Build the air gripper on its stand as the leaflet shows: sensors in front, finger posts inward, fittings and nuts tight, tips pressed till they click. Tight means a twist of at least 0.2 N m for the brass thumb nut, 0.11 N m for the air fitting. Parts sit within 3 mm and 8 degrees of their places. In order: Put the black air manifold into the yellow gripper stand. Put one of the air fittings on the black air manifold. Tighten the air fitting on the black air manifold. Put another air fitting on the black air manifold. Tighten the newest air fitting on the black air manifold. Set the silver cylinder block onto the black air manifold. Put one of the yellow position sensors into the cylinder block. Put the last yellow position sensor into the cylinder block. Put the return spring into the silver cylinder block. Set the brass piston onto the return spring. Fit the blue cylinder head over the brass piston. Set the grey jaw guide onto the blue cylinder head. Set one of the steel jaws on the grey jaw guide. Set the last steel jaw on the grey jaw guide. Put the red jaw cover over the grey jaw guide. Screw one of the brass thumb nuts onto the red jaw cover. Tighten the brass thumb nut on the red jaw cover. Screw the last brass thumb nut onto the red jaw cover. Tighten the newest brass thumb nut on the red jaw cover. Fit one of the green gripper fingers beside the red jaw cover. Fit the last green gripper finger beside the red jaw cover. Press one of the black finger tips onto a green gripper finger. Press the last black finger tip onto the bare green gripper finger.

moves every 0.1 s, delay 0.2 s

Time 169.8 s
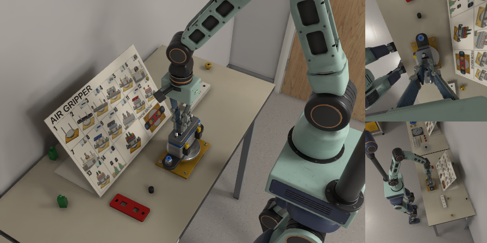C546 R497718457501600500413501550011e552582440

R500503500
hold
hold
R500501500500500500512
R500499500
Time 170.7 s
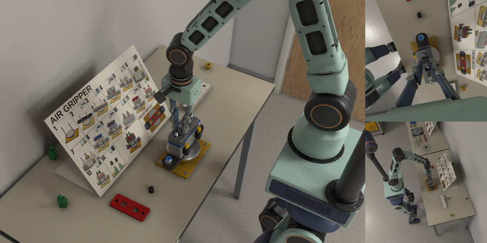C546 R497718457501600500413501550023e553582440

R482490477500521500500
R474507467500531500539
R468521462500536500500e466513485
R467529460499537500500e460518481
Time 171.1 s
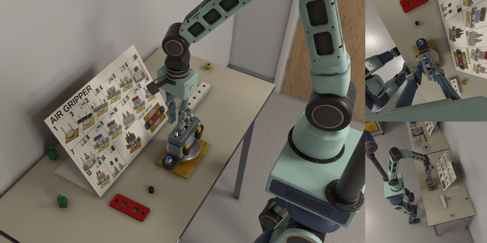C546 R493710451500600500423500564023e555580436

R469534460499537500500e459522479
R470536462500536500500
R470538463500535501500
R470539463500535501500
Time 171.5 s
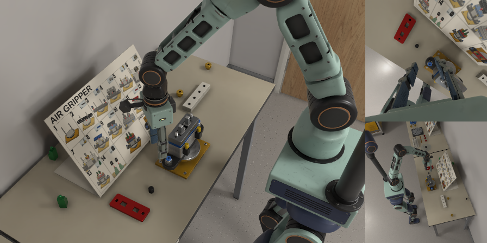C546 R480721434502600500468501595060e539587428

R472539465500534501500
R473539466500532501500
R478532472500526501500
R484523480500519502500
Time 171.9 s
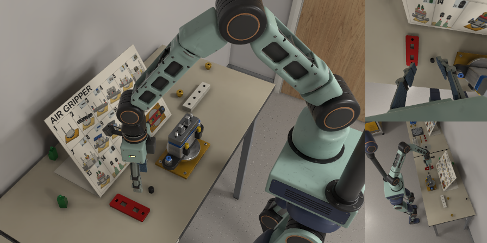C546 R467738419502600500520500598062e523601416

R492511490500510502500
R498503498
hold
R500500500
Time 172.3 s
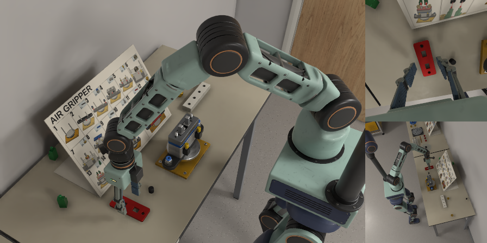C546 R459749409501600501548499588062e516611407

R499502500
R499510500
R500518500
R500516500
